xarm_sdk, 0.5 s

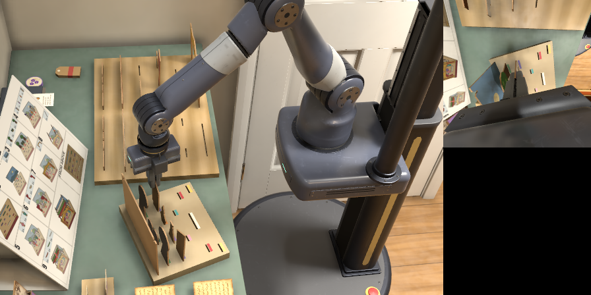R 517 162 119, 1 0 -100, -95 -31 -1, 2. Base. Camera 561 1105 1283, -14 -66 -74, -99 14 6
arm.set_servo_cartesian([516.5, 161.9, 118.6, -179.7, -0.3, -71.9])
arm.set_gripper_position(19)
base.move(0.0, 0.0, 0.0)

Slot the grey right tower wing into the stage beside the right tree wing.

arm.set_servo_cartesian([516.2, 162.3, 107.6, -179.6, -0.3, -71.9])
arm.set_gripper_position(135)
base.move(-0.2, 0.2, 0.0)
